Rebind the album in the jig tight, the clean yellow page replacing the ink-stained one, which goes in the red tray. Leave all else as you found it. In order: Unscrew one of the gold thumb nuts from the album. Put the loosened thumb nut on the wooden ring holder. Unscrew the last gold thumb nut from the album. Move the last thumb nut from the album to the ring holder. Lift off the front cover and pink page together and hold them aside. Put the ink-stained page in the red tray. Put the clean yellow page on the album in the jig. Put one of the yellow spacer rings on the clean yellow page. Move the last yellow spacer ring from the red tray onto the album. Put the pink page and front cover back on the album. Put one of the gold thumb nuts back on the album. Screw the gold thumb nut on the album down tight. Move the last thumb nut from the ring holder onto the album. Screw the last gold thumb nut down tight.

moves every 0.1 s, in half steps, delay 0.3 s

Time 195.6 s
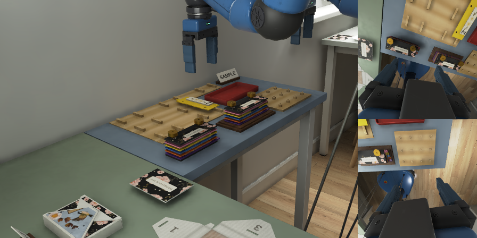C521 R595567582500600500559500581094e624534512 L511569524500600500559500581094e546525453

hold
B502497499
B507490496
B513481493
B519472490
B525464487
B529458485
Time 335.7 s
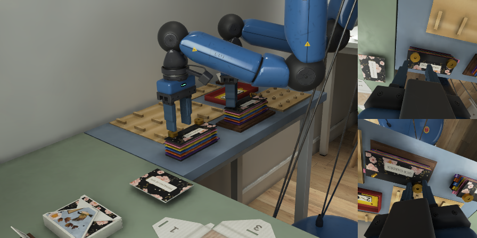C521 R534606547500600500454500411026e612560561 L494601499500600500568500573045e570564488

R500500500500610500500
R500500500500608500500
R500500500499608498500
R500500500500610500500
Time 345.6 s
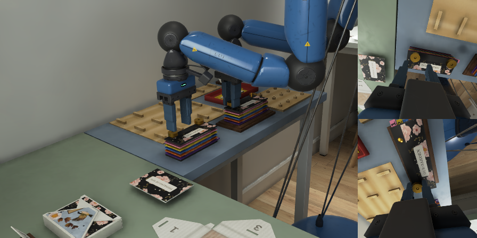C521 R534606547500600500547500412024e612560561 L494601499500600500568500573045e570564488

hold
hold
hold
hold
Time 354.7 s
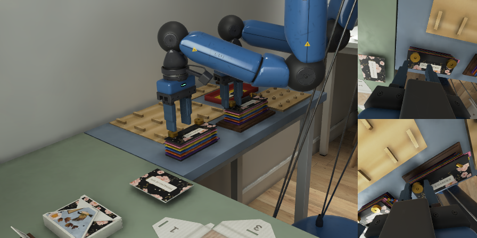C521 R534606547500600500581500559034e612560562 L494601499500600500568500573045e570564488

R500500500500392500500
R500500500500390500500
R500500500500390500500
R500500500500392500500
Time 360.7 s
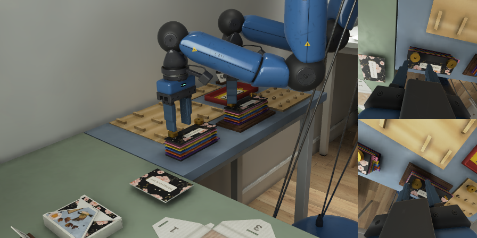C521 R535602549500600500500500600040e613561562 L494601499500600500568500573045e570564488

R549500589502462499500
R550500591502462499500
R549504592502462499500
R546520587502462499500
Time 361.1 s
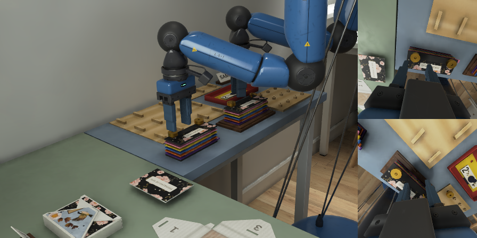C521 R544602566500600499471501596040e623563567 L494601499500600500568500573045e570564488

R543538579500462500500
R531546558500462500500
R518544536502466499500
R507526517503480501500
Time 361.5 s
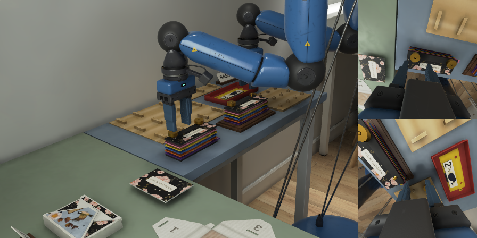C521 R554605585500600499445501583040e631564569 L494601499500600500568500573045e570564488

hold
hold
hold
R502508499
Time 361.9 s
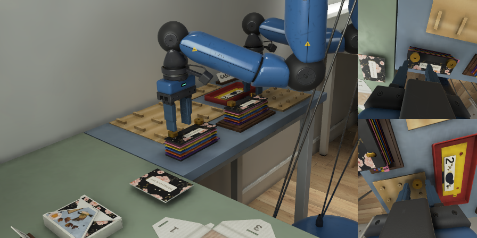C521 R558612592500600500429500571040e634564568 L494601499500600500568500573045e570564488

R502516499
R502518499
R500516500
R500508500500498500500
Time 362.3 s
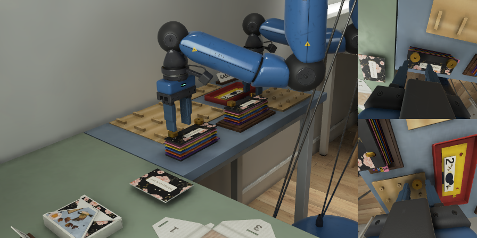C521 R558614592500600500429500571040e634564568 L494601499500600500568500573045e570564488

hold
hold
R500500500500500500460
hold
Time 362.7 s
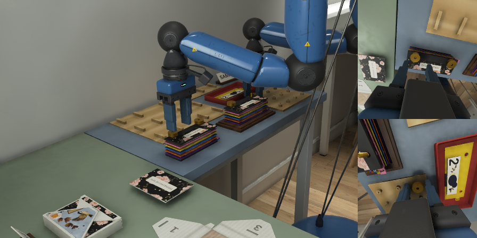C521 R558616592500600500429500570040e634564568 L494601499500600500568500573045e570564488

hold
hold
hold
hold
hold
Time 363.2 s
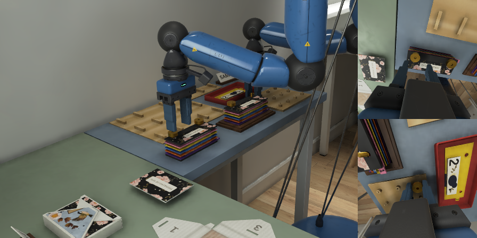C521 R558616592500600500429500570026e634564568 L494601499500600500568500573045e570564488

hold
R500484500500496500500
R501468497500490500500
R496450486500480500500
R493440467500472500500
R485448437500466500500
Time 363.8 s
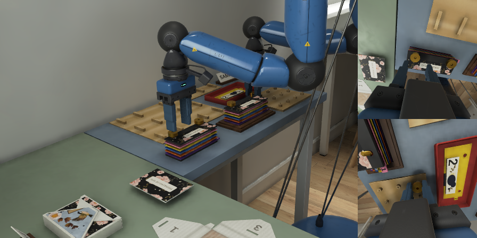C521 R558613592500600500426500568026e634564568 L494601499500600500568500573045e570564488

R478464411499464498500
R475480401499466498500
R474494404500468500500
R483500427498478501500
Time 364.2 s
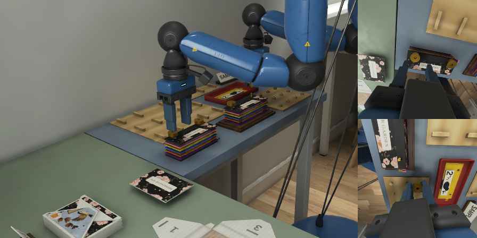C521 R555602579500600500412500547026e631564568 L494601499500600500568500573045e570564488

R491500457498486501500
R496500481
hold
hold
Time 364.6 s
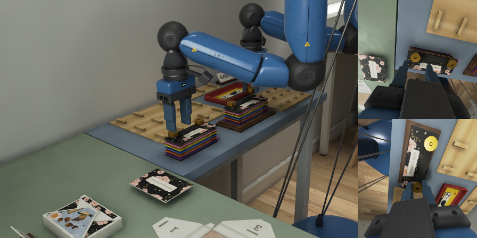C521 R551601563500600500405500531026e628564566 L494601499500600500568500573045e570564488

hold
hold
R503500510
R506502518
R507502517
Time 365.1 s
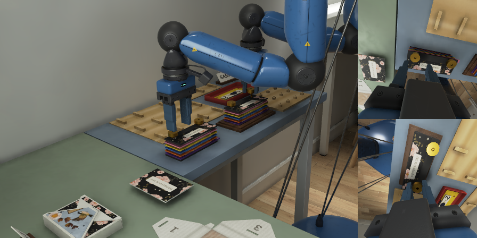C521 R551601562500600500405500530026e628564566 L494601499500600500568500573045e570564488

R505502513
R502502508
R501502502
R500504500
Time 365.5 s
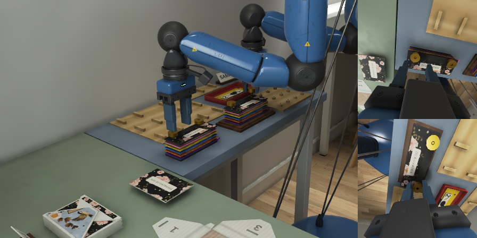C521 R552602565500600500405500530026e630564566 L494601499500600500568500573045e570564488

R500508500
R502510499
R502510499
R500510500
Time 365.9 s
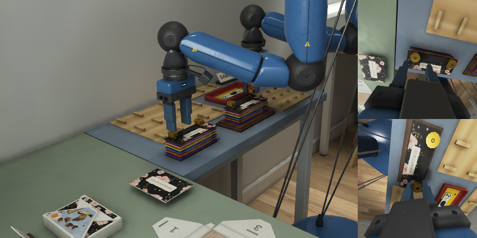C521 R552603566500600500405500530026e630564566 L494601499500600500568500573045e570564488

R500508500
R500504500
hold
hold
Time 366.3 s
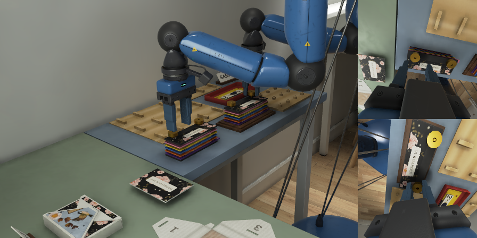C521 R552605566500600500405500530026e630564566 L494601499500600500568500573045e570564488

R500502500500546500500
R500502500500592500500
R500502500500608500500
R500502500500610500500
R502502499500610500500
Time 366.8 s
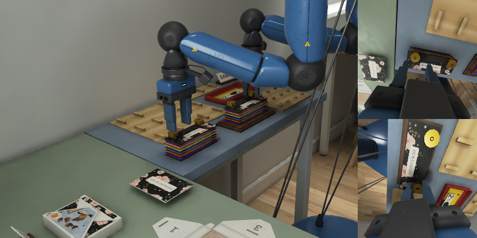C521 R552605566500600500415500552026e630564566 L494601499500600500568500573045e570564488

R502502499500610500500
R502502499500610500500
R500502500500610500500
R500502500500610500500
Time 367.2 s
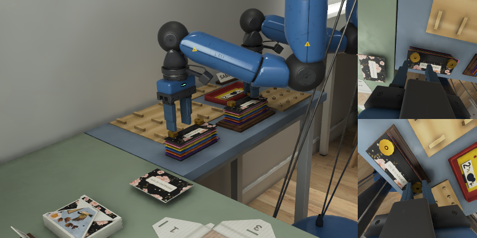C521 R552605566500600500481500598026e630564566 L494601499500600500568500573045e570564488

R500502500500612500500
R500502500500610500500
R502502499500610500500
R502502499500610500500
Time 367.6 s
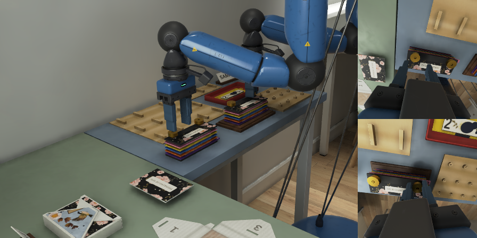C521 R552605566500600500560500580026e630564566 L494601499500600500568500573045e570564488

R500502500500610500500
R500502500500610500500
R500502500500612500500
R500502500500612500500
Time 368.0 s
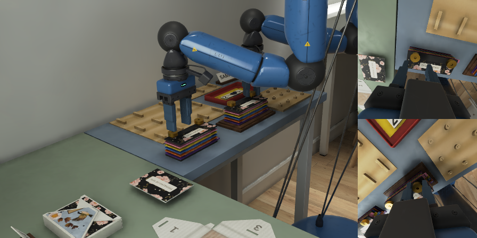C521 R552605566500600500600500509026e630564566 L494601499500600500568500573045e570564488

R500502500500610500500
R500502500500610500500
R500502500500602500510
R500502500500564500509
